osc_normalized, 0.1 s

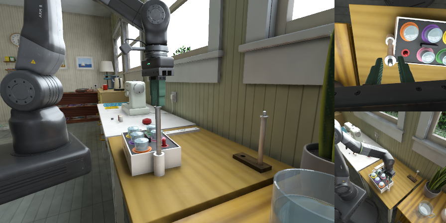R 323 -278 235, 0 0 -100, 18 98 0, 28. Base. Camera 13 -668 298, 65 73 -19, 74 -67 -1

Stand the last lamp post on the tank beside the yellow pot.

[-0.001, 0.002, 0.041, 0.000, 0.000, 0.000, 0.48, 0.000, 0.000, 0.000]
